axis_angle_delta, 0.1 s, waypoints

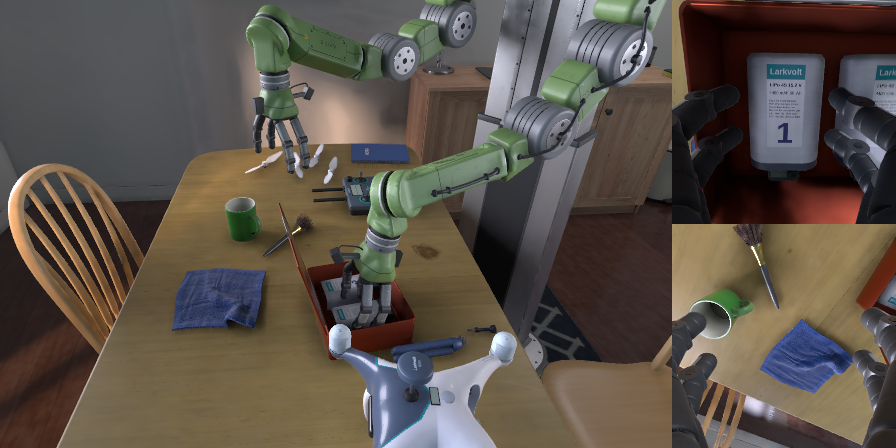R 506 -276 264, 0 0 -100, 6 100 0, 115, tips 18 -66 147, 18 66 147, -18 66 147, -18 -66 147. L 562 34 62, 20 -11 -97, -46 -89 1, 66, tips 18 41 146, 18 -41 147, -18 -42 147, -18 43 146. Camera 1032 475 672, -57 -62 -54, -74 68 0

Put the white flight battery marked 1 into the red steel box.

right position: 4.2 0.2 0.0; rotation: -0.02 -0.02 -1.00 7.2; gripper: 9.3; thumb: 0.0 1.0 0.0; index: 0.0 -1.4 0.0; middle: 0.0 -1.4 0.0; ring: 0.0 1.4 0.0
left position: -0.1 1.4 6.0; rotation: 0.29 0.45 0.85 0.7; gripper: 6.7; thumb: 0.0 0.1 0.0; index: 0.0 0.0 0.0; middle: 0.0 0.0 0.0; ring: 0.0 -0.1 0.0
